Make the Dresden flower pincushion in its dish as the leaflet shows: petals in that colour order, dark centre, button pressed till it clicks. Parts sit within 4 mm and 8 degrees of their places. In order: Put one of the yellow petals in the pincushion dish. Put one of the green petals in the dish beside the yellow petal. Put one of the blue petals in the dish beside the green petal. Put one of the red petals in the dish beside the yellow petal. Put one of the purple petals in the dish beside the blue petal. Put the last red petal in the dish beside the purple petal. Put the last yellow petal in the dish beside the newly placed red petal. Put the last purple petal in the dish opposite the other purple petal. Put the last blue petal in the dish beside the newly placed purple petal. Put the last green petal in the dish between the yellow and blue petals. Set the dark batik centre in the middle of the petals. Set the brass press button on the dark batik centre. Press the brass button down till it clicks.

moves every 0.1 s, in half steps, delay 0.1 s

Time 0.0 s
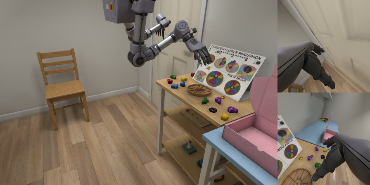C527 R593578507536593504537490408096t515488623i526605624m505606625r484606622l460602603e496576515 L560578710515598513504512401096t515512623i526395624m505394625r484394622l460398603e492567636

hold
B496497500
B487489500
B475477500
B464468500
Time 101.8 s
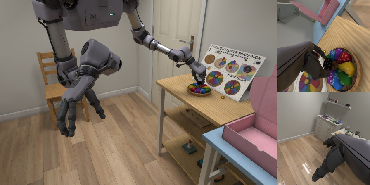C527 R460578356521593471439490422096t515488623i526605624m505606625r484606622l460602603e420576443 L602621527537592515446508584024t515481624i523428626m505455565r488458557l472460552e503554575

L500504500
L500506500
L500510500
L500512500
L498520499
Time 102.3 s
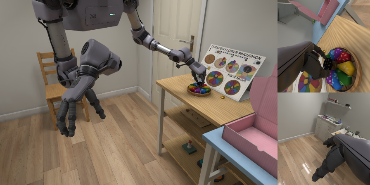C527 R460578356521593471439490422096t515488623i526605624m505606625r484606622l460602603e420576443 L602622527537592515446508584024t515481624i523428626m505455565r488458557l472460552e503555574

L498526499t501495500i500505499
L500520500t500498500i500502500
L502508501t500501500i500499500
hold
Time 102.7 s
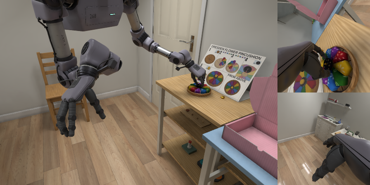C527 R460578356521593471439490422096t515488623i526605624m505606625r484606622l460602603e420576443 L602626527537592515446508584025t514481624i523428626m505455565r488458557l472460552e502557572

Lt500501500i500499500
Lt500501500i500499500
Lt500503500i500497500
Lt500503500i500497500
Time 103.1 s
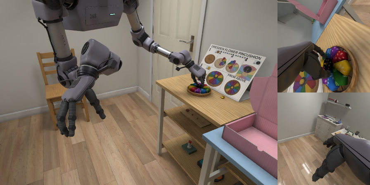C527 R460578356521593471439490422096t515488623i526605624m505606625r484606622l460602603e420576443 L602626527537592515446508584027t514483624i523426626m505455565r488458557l472460552e502557571

Li500497500m500501504r500501503l500501503
L500498500m500501506r500501505l500501504
L500490500t501500500m500501507r500501506l500501505
L501476498m500500505r500501505l500501504
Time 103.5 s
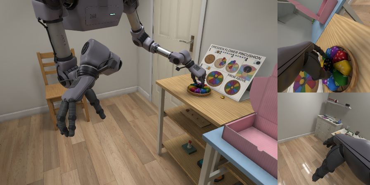C527 R460578356521593471439490422096t515488623i526605624m505606625r484606622l460602603e420576443 L602626527537592515446508584031t514485624i523422626m505456568r488459560l473461554e502557572

L507464495m500500503l500501503
L518458487r500500502l500501502
L526470480m500500501
L530488477
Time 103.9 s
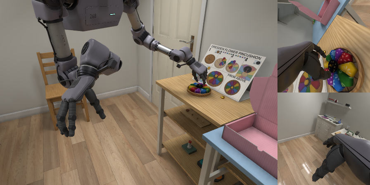C527 R460578356521593471439490422096t515488623i526605624m505606625r484606622l460602603e420576443 L604620526537592515446508584031t515485624i523422626m505457573r489460565l473462559e504555574

L523502483
hold
hold
L499502502
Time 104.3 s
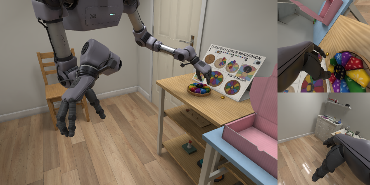C527 R460578356521593471439490422096t515488623i526605624m505606625r484606622l460602603e420576443 L608619522537592515446508584031t515485624i523422626m505457574r489460566l473462559e507557570

hold
Lt500501500i500498500
Lt500506501i501492501
Lt500516501i502483501
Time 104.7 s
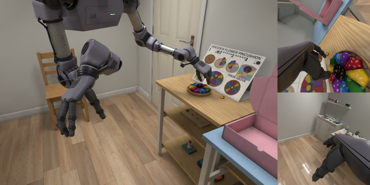C527 R460578356521593471439490422096t515488623i526605624m505606625r484606622l460602603e420576443 L608619523537592515446508584031t515485624i523422626m505457574r489460566l473462559e507557570

Lt500522499i502478499
Lt500519498i502483498
Li501491498
Lt500505499
